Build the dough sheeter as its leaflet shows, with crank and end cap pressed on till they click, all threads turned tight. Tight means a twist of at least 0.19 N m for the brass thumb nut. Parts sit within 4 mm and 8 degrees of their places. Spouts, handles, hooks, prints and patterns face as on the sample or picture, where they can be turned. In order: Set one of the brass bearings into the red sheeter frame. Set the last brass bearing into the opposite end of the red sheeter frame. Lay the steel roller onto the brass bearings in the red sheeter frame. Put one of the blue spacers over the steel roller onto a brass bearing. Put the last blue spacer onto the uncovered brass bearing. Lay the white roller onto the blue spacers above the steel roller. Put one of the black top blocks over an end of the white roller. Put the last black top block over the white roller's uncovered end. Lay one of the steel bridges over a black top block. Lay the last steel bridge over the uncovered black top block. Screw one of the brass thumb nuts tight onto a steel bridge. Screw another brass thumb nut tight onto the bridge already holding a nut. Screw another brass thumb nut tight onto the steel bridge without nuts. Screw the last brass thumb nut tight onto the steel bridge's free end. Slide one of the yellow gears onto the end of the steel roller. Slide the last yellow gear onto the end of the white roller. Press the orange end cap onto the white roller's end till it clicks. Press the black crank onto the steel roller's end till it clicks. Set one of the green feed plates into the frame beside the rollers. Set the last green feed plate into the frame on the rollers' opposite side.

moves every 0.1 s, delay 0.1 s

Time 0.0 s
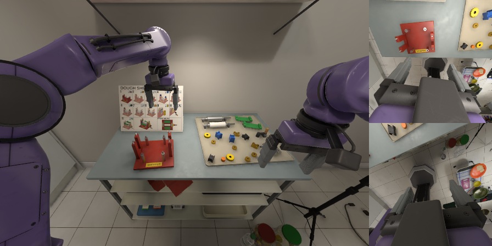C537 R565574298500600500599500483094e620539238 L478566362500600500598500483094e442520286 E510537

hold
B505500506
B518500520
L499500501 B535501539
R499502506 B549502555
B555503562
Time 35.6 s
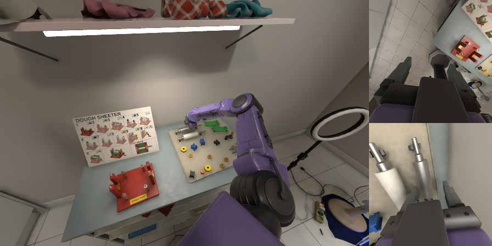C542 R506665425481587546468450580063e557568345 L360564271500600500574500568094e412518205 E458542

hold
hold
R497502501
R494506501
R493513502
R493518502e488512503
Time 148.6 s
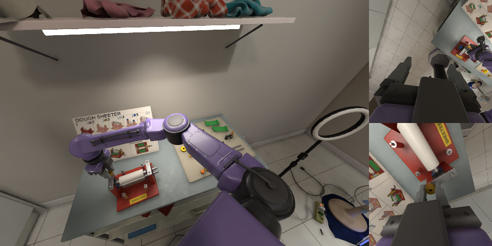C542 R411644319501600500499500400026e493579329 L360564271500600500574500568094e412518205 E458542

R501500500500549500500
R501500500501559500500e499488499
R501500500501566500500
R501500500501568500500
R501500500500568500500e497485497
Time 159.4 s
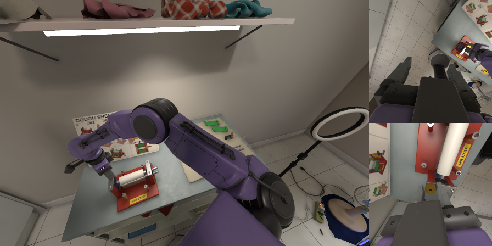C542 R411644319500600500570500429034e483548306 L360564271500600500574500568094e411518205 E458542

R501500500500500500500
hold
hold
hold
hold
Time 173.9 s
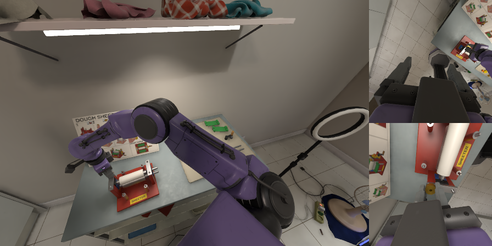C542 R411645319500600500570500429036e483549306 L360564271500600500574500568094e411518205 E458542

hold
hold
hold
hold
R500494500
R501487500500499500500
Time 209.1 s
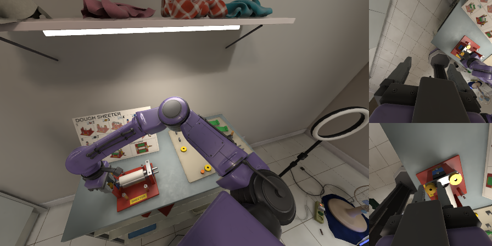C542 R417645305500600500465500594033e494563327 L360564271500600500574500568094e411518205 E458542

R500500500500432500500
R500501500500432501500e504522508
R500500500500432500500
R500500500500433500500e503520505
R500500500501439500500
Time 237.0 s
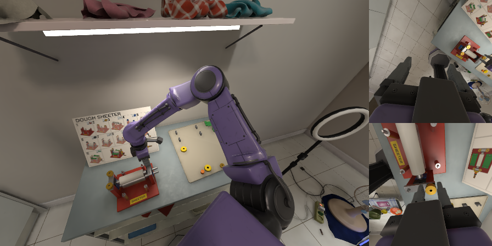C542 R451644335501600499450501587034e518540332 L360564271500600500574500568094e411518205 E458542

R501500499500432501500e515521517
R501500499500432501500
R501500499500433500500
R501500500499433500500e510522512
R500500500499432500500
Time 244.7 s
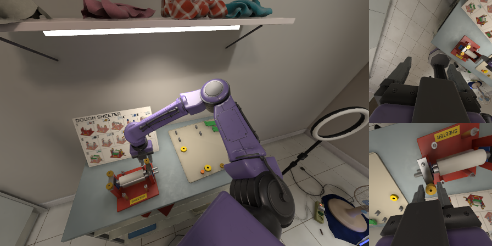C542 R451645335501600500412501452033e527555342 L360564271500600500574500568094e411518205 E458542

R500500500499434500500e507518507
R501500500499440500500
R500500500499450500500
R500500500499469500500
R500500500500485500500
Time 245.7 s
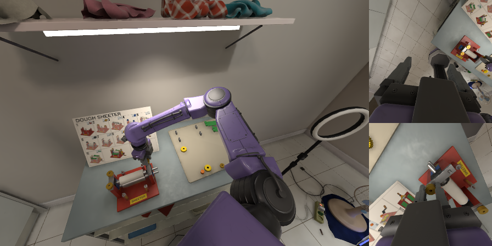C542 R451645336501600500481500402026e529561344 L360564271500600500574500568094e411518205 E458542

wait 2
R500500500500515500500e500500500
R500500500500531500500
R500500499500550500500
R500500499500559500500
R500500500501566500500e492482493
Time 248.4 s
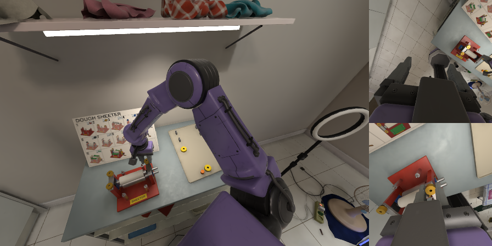C542 R451645336500600499599500489026e503528311 L360564271500600500574500568094e411518205 E458542

R501500500501566498500
R501500500501559499500
R501500500501549499510
R500500500500531499507
R500500500500515499500
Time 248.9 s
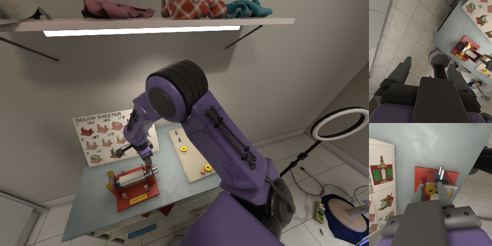C542 R451645336501600500559499419033e496528301 L360564271500600500574500568094e411518205 E458542

R500500500500504500500e501500501
Re502499502
hold
hold
hold
R500500500500485500500
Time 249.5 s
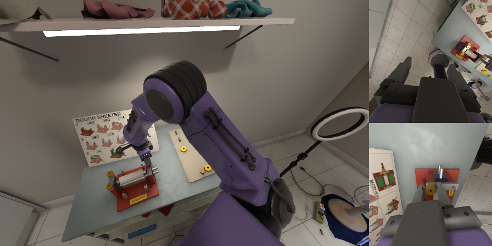C542 R451645336501600500556499417033e496528301 L360564271500600500574500568094e411518205 E458542

R500500500500468500500
R500500500499450500500
R500500500499440500500
R500499500499434500500e519503527
R500500500499432500500
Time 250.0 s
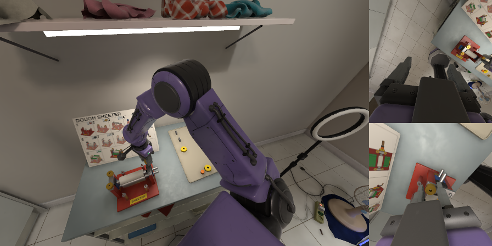C542 R451645336501600500593499463033e501528309 L360564271500600500574500568094e411518205 E458542

R500500500499432500500
R499500500499432500500
R499500500500432500500
R500500499499432500500e520512528
R500500500499432500500
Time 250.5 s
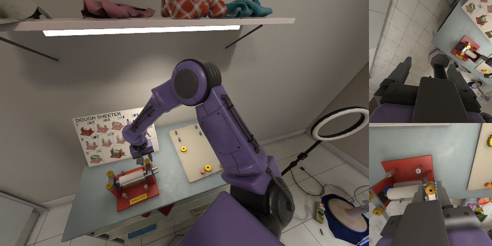C542 R451645336501600500585499553033e507531318 L360564271500600500574500568094e411518205 E458542

R500500500499432500500
R500500500499432501500
R500500499499432500500e519518524
R500500499499432500500
R500500499500432500500
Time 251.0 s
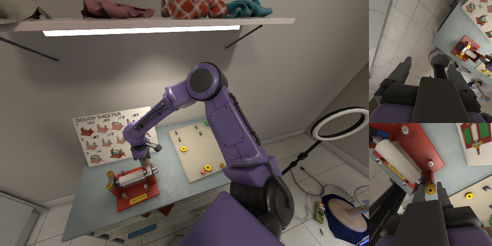C542 R451645335501600499497501600033e516537329 L360564271500600500574500568094e411518205 E458542

R501500500499432500500e516522519
R501500499499432500500
R501500500499432500500
R500500500499431501500
R500500500499431501500e512522513
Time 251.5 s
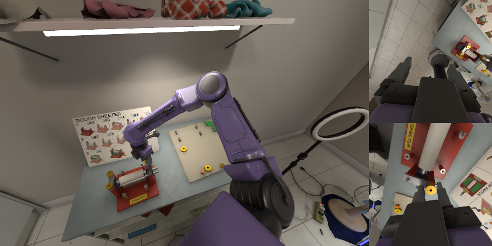C542 R451645335501600500412502548033e522547337 L360564271500600500574500568094e411518205 E458542

R500500500499433500500
R500500500500440500500
R501500500500450500500e507515507
R501500500500469501500
R500500499499485500500
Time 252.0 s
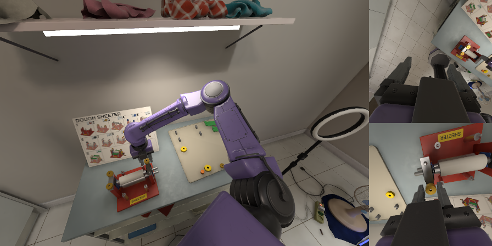C542 R451645335501600500410501455033e526555342 L360564271500600500574500568094e411518205 E458542

R500500500
R500500499500500500467
R500500500
hold
hold
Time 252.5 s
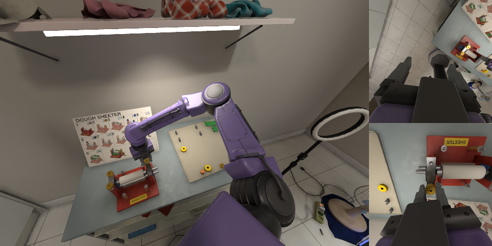C542 R451645335501600500417501444027e527556343 L360564271500600500574500568094e411518205 E458542

hold
hold
R500500500500514500500
R500500500500530500500
R500500500501549500500e494486494
R500500500501559500500
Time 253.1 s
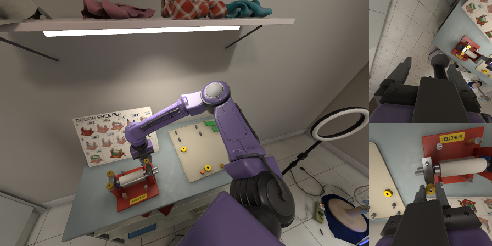C542 R451645335501600499407501463027e527555342 L360564271500600500574500568094e411518205 E458542

R500500500501564500500
R500500500501566499500e489480488
R500500500501566499500
R500500500501567499500
R500500501501566499500e485479483
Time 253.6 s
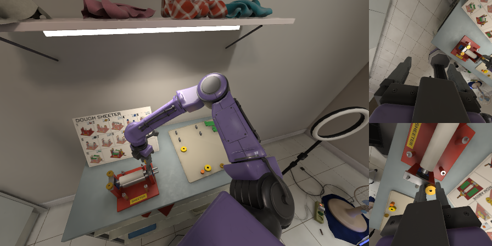C542 R451645335500600499423501564027e522545336 L360564271500600500574500568094e411518205 E458542

R500500501501567499500
R501500501501566499500e484481482
R501500501501567499500
R501500501501566499500
R501500500501567499500e481483476
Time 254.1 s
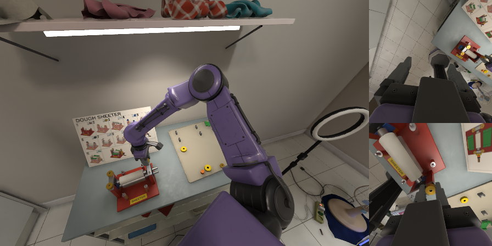C542 R451645336500600499514501599027e515536328 L360565271500600500574500568094e411518205 E458542

R501500500501566499500
R501500500501566499500
R501500500501566499500
R501500500501566499500e480490474
R501500500501566498500
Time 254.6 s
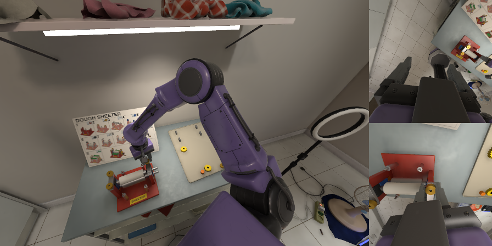C542 R451645336500600499591501540027e507530317 L360564271500600500574500568094e411518205 E458542

R501500500501565498500
R501500500501559498500
R501500500501549499500
R501500500501530499500
R500500500501514499500
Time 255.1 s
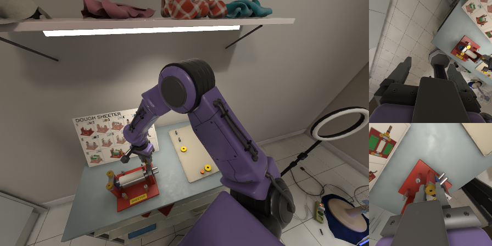C542 R451645336500600499592500460027e500528308 L360564271500600500574500568094e411518205 E458542

hold
hold
hold
R500500500500511499500
R500500500500521499500
R500500500500529499500
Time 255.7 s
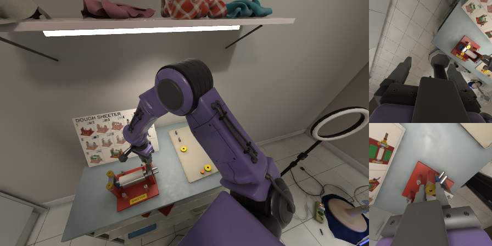C542 R451645336500600500589500455027e499528307 L360564271500600500574500568094e411518205 E458542

R500500500500529499500e494500491
R500500500500521499500
hold
hold
hold
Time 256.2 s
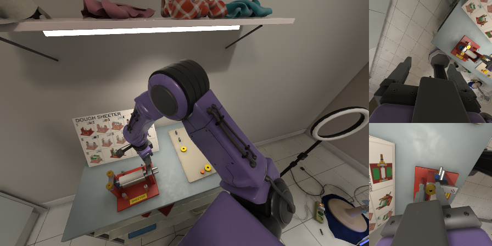C542 R451645336501600500568499427027e497528303 L360564271500600500574500568094e411518205 E458542

R500500500500511500500
R500500500500521500500
R500500500500530500500
R500500500500529500500e495501492
R500500500500521499500
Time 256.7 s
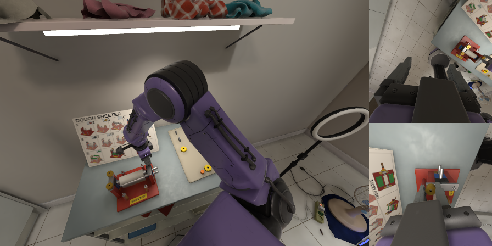C542 R451645336501600500548499412027e495528300 L360564271500600500574500568094e411518205 E458542

hold
hold
R500500500500500500500
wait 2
R500500500500511500500
R500500500500521500500
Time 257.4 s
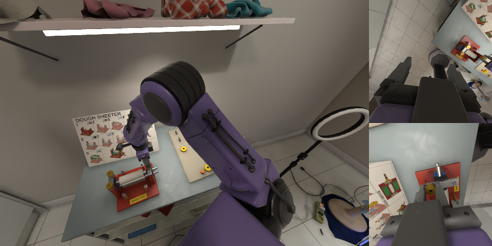C542 R451645336501600500535499406027e495528299 L360564271500600500574500568094e411518205 E458542

R500500500500530500500e496500494
R500500500500529500500e499500499
R500500500500521500500
hold
hold
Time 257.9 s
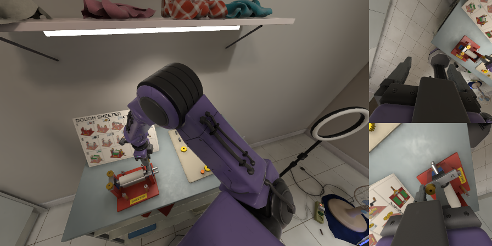C542 R451645336501600499501499400027e494528298 L360564271500600500574500568094e411518205 E458542

hold
R500500500500501500510
R500500500500501500507
hold
hold
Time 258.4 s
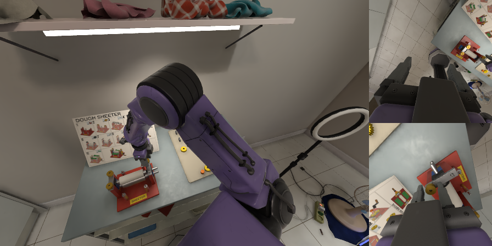C542 R451645335501600499498499400034e494528298 L360564271500600500574500568094e411518205 E458542

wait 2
R500499500500486500500
R500500500500471500500
R500500500500455500500e512498518
R500500500500446500500
R500500501499441500500
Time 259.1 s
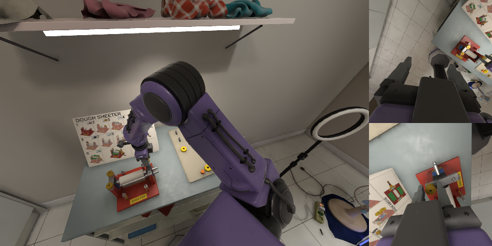C542 R451645336501600500525499403034e496528301 L360564271500600500574500568094e411518205 E458542

R500500501499439500500
R500500501499439500500
R500500500500439500500e517504524
R500500499500439500500
R500500500499439500500
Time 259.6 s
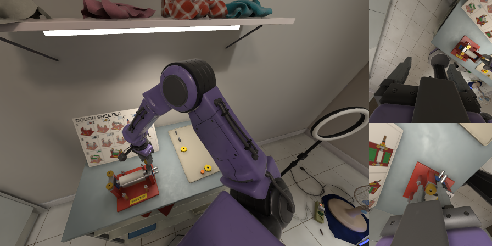C542 R451645336501600500595499470034e504529313 L360564271500600500574500568094e411518205 E458542

R500500500499439500500
R500500500499440500500
R500500500500446500500e516510522
R500500500500456500500
R500500500500472500500
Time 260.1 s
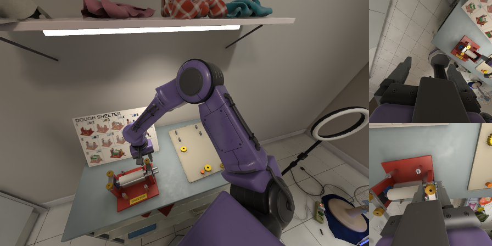C542 R451645336501600500587499550034e510532321 L360564271500600500574500568094e411518205 E458542

hold
hold
R500499499500500500467
hold
hold
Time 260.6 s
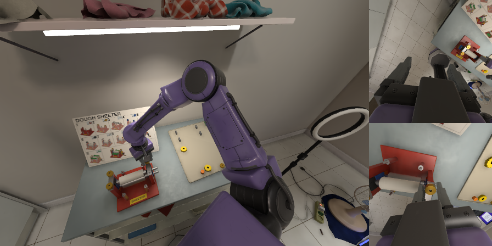C542 R451645336501600500572499569027e512534324 L360564271500600500574500568094e411518205 E458542

R500500500
hold
hold
hold
R500500500500515500500
R500500500500531500500
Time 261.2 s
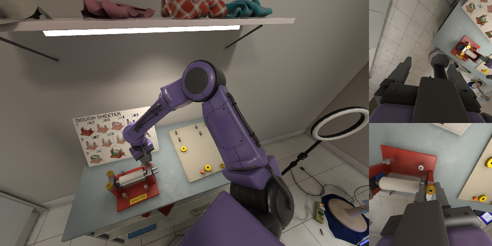C542 R451645336501600500572499569027e512534324 L360564271500600500574500568094e411518205 E458542

R501500500500549500500
R501500500501560500500e484489478
R501500500501566499500
R501500501501567499500
R501500500501567499500
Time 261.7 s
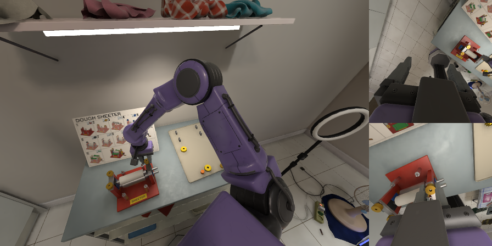C542 R451645335500600499600500499025e505530315 L360564271500600500574500568094e411518205 E458542

R501500500501566499500
R501499500501561499500
R501499500501551499500e487498480
R501499500501533499500
hold
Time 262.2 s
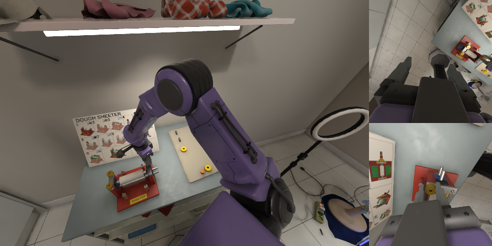C542 R451645336501600500562499421026e499528305 L360564271500600500574500568094e411518205 E458542

hold
hold
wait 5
R501499500500513500500
R501499500500524500500
R501499500500524500500
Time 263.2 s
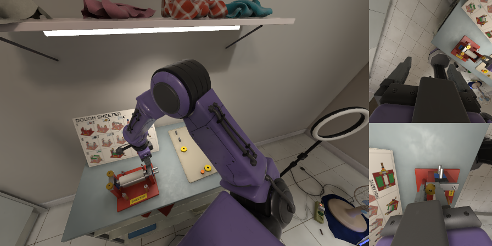C542 R451645335501600500552499414026e498528304 L360564271500600500574500568094e411518205 E458542

R500499500500515500500
hold
R500499500
hold
R500499500500502500510
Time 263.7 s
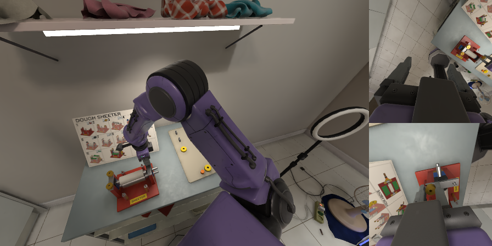C542 R451645336501600500537499407026e497528302 L360564271500600500574500568094e411518205 E458542

R500499500500502500507
hold
hold
hold
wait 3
R500501499
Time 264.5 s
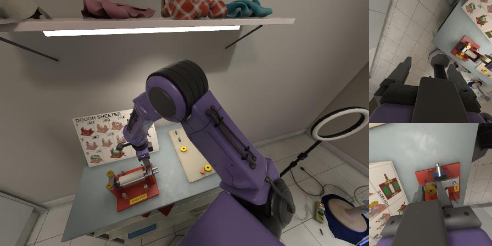C542 R451645336501600500535499406033e497528302 L360564271500600500574500568094e411518205 E458542

hold
hold
hold
R500494500
R500487500
R502477501500499500500
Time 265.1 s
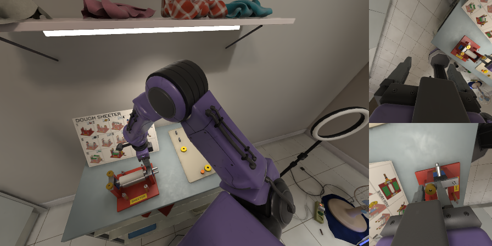C542 R451644335501600500535499406033e497527302 L360564271500600500574500568094e411518205 E458542

R506472500500497500500
R513476501500494500500
R521485502500491500500
R534494506500485500500
R545499511500479500500
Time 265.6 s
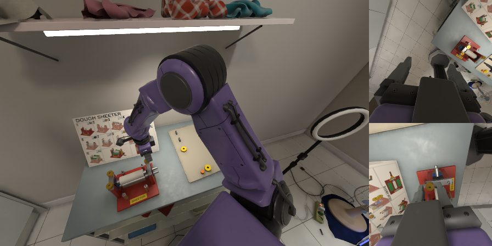C542 R458635336501600500545500411033e505521301 L360564271500600500574500568094e411518205 E458542

R553502520500473500500e539490523
R557503528500469500500e544494530
R560506535500466499500e548499534
R564509538500465499500e550503533
R568512535500466499500
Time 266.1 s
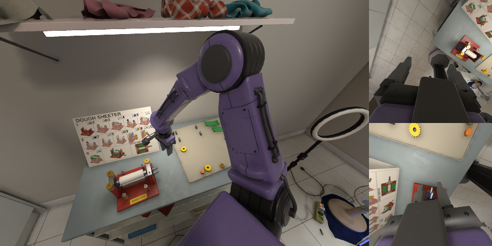C542 R480636347500600500577500436033e520518310 L360564271500600500574500568094e411518205 E458542

R572514529500468500500
R575515520500470500500
R577516514500472499500
R578515509500472499500e559509504
R579514505500473499500e558509498
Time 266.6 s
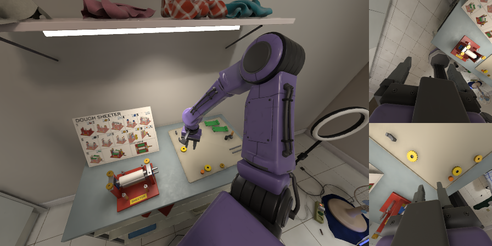C542 R515643358500600500598500483033e549521320 L360564271500600500574500568094e411518205 E458542

R577514498500472499500e547504491
R575512492501473499500e529497486
R567509485501475499500e509491484
R558507481501478499518e497488486
R546506480500483498500e492491491
